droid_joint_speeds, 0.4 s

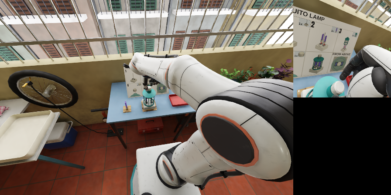R joints -16 -7 119 -56 61 62, 555 43 1118, 1 1 -100, 75 -66 0, 25, tips 22 34 177, 21 100 178, 9 61 105, -14 57 94, -30 56 84. Torso joints 551. Base. Head -9 49. Camera 18 145 1615, 65 -10 -75, -15 -99 0

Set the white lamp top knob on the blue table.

[-0.14, 0.65, -0.73, -0.39, 1.58, 0.92, 0.81, 0.000, 0.000, 0.000, 0.000, 0.000, 0.000, 0.000, 0.000, 0.000, 0.000, 0.000, 0.000, 0.000, 0.000, 0.000, 0.000, 0.000, 0.000, 0.000, 0.00, 0.00]
